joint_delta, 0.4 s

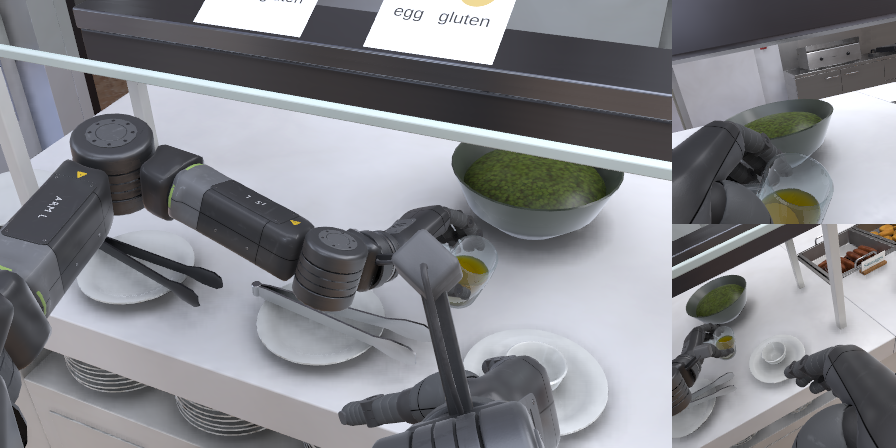R joints 90 35 -39 118 -92 88 -83, 388 -18 301, -20 74 -64, 98 11 -19, 96, tips 15 -12 123, 21 106 124, 4 106 125, -13 107 122, -28 104 102. L joints 102 59 -104 115 18 -76 124, 599 314 105, 65 -5 -76, -58 -68 -45, 50, tips 16 -12 124, 21 -77 125, 4 -77 125, -12 -72 121, -28 -83 109. Torso joints 248. Camera 217 -358 721, 25 77 -58, 94 -33 -5

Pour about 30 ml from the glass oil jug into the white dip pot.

R499500500502500499501500 L509338469437498410434485t500479497i500511498m500506498r500501500l500501500 T501
